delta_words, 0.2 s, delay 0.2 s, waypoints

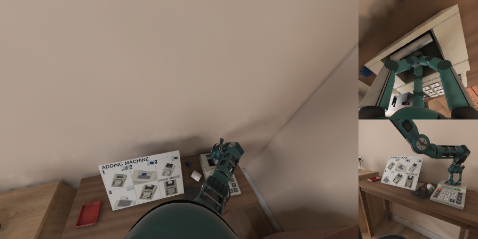R 256 794 398, 0 100 0, 62 0 -78, 5, tips 0 -9 152, 8 5 152, -11 6 153. Base. Head 3 45. Camera 858, 0 70 71, 100 0 0

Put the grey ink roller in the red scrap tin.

R up 18 near 1 tipaway 0 close 5t500514493i484491489m518490489 B500500500
